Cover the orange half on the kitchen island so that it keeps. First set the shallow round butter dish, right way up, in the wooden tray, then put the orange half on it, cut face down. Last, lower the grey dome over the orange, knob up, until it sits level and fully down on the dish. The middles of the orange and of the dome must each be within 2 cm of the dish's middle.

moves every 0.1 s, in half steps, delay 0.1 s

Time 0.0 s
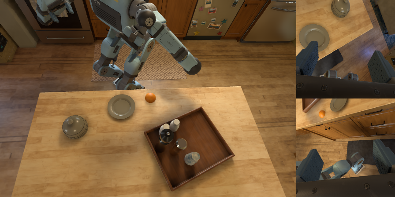C561 R390658467547557432412539472094e319711535 L478643387441568457422466553094e576683408

hold
R500496500 L500496500
R500484500e500484500 L500484500e500484500
R500470500e500468502 L500468500e500470500
R500456502e500458500 L500456500e500456500
R500448502e500450494 L500448502e504446500
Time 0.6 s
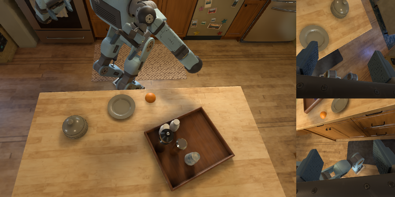C561 R390653467547557432412539472094e319708535 L478638387441568457422466553094e576679408

R500450500e498450494 L500450500e502446500
R500458500e500458498 L500458500e500458500
R500460500e500460500 L500460500e500460500
R500460498e500460500 L500460500e500462500
R500462500e500462502 L500462500e500462500
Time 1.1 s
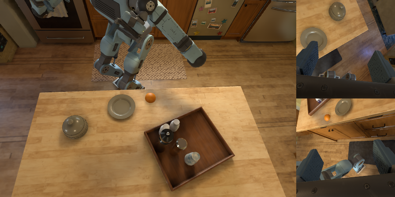C561 R390639467547557432412539472094e318693534 L478624387441568457422466553094e576663408

R500460500e500460500 L500460500e500460500
R500460500e500460500 L500460500e500462500
R500470500e502468506 L500470500e496474500
R500484500e503482510 L500484500e494488502
hold
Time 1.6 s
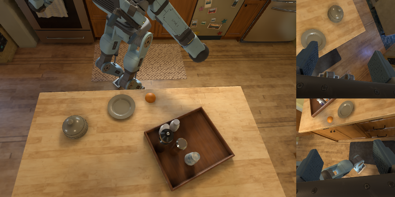C561 R390631467547557432412539472094e319685534 L478615387441568457422466553094e576655408

hold
hold
hold
L498504498500500498500
L493522485495502492500
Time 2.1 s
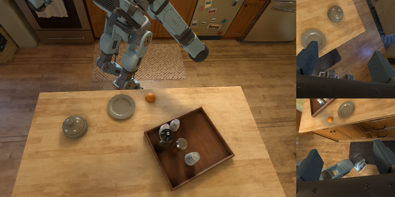C561 R390631467547557432412539472094e319684535 L478615387441568457422466553094e576655408

L485546467491506485500
L478568452486508477500
L475582442484510471500
L476586444484510469500
L476586450482510469500
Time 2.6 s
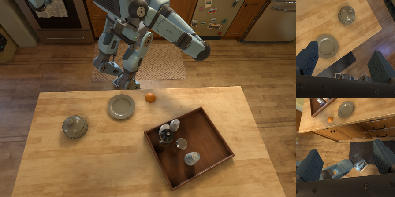C561 R390631467547557432412539472094e319684535 L473632376452574453422488561094e577654409

L477584458482512469500e512436497
L481586463482512469500e501460492
R500500500 L486584469482510469500e479514484
L486584475482510469500e469550482
L489584483482512469500e471552488
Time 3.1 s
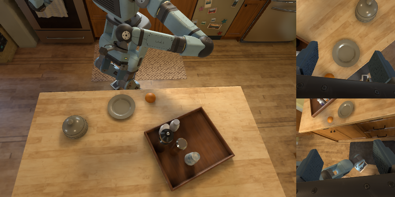C561 R390631467547557432412539472094e319684535 L468655365469577444430521568094e578646408

L491584491481512467497
L494582500482510469500
L496582506484510469493
L499584514484510469500
L502584522482510469497
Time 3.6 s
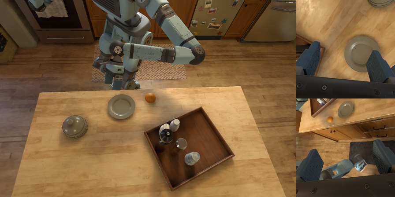C561 R390631467547557432412539472094e319684535 L466681365487573433451554568087e571660406

L504584532482510469500
L509584539484510469496
L512582547484512469500
L514582553484512469497
L515580561484510469500
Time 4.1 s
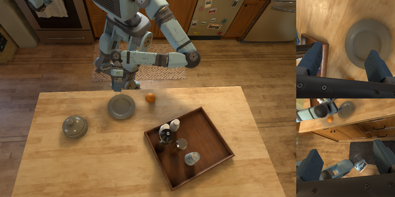C561 R390631467547557432412539472094e319684535 L468701375498564423474574562077e569667408

L515576563484508471500
L514560553486508477500e492544523
L511542539491506483500e495532518
L506522522495504490500
L500508506500500496497
